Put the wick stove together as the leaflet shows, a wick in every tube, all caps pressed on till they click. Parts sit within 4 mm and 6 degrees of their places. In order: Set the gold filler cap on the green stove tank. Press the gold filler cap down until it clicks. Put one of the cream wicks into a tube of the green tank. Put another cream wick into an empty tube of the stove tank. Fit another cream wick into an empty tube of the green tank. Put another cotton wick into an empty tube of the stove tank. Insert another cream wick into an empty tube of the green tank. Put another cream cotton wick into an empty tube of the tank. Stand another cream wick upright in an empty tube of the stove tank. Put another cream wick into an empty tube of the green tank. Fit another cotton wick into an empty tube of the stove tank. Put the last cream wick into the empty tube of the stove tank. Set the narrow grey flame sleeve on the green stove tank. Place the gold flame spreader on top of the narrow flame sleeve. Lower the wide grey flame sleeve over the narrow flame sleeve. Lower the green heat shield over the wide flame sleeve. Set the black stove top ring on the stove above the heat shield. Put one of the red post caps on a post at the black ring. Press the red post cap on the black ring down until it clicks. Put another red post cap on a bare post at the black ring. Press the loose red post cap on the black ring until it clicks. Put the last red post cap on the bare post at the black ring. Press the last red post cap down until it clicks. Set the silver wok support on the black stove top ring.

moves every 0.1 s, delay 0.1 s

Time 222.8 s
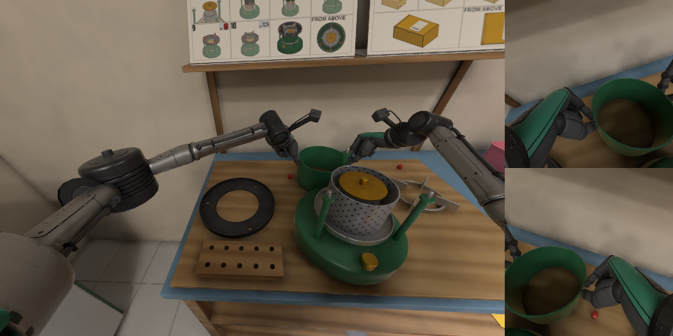C537 R576591375460592503509500600000t515537624i516557626m506544574r490540566l480535560e588562266 L532590378541591499500499400000t515463625i516445626m506457574r490460566l481466561e438551312 E517529

R495482501 L503482499
R495469501 L502469499
R493460502 L500460500
R488453505 L496453504
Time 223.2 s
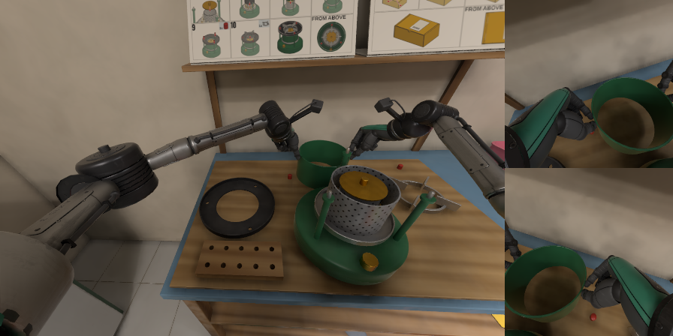C537 R576582375460592503509501600000t515537624i516557626m506544574r490540566l480535560e588558268 L532580379541591499501499400000t515463625i516444626m506457574r490460566l481466561e438547313 E517529

R482452510 L489452508
R472458514 L479458512e491481500
R463466513 L470466511e483483499
R460469499e493489506 L467470498
